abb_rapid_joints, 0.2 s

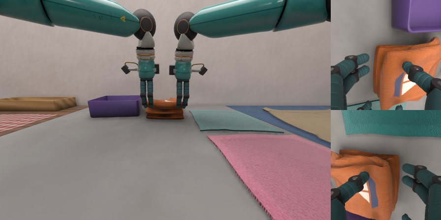R joints 113 45 -74 84 78 -83 -116, 627 -57 80, 30 1 -96, -96 -2 -30, 55, tips 0 -37 145, 12 35 146, -12 35 146. L joints 115 46 -76 86 -101 82 67, 623 64 84, 30 0 -95, 95 2 30, 55, tips 0 37 146, 12 -36 147, -12 -36 147. Torso joints 379. Base. Head 0 14. Camera 188 0 152, 97 0 -25, 0 -100 0
T_ROB_R: MoveAbsJ [113.4,44.6,-73.9,83.6,77.8,-82.7,-116.2], vmax, fine, tool0;
T_ROB_R: g_MoveTo 55.1;
T_ROB_R: Set_thumb [0.0,-36.8,145.2];
T_ROB_R: Set_index [11.5,35.4,146.5];
T_ROB_R: Set_middle [-11.5,35.5,146.5];
T_ROB_L: MoveAbsJ [115.2,46.2,-76.5,85.7,-100.9,82.0,67.3], vmax, fine, tool0;
T_ROB_L: g_MoveTo 55.5;
T_ROB_L: Set_thumb [0.0,36.9,145.5];
T_ROB_L: Set_index [11.5,-35.6,146.6];
T_ROB_L: Set_middle [-11.5,-35.8,146.6];
Set_torso [378.9];
Set_base [0.0,0.0,0.0];
Set_head [0.1,14.3];

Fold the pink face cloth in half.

T_ROB_R: MoveAbsJ [113.8,44.9,-73.7,84.1,77.7,-82.9,-115.9], vmax, fine, tool0;
T_ROB_R: g_MoveTo 55.3;
T_ROB_R: Set_thumb [0.0,-36.9,145.1];
T_ROB_R: Set_index [11.5,35.6,146.5];
T_ROB_R: Set_middle [-11.5,35.3,146.6];
T_ROB_L: MoveAbsJ [115.6,46.5,-76.2,86.1,-100.5,82.5,67.3], vmax, fine, tool0;
T_ROB_L: g_MoveTo 55.8;
T_ROB_L: Set_thumb [0.0,36.7,145.5];
T_ROB_L: Set_index [11.5,-35.5,146.9];
T_ROB_L: Set_middle [-11.5,-35.5,146.6];
Set_base [0.0,0.1,0.0];
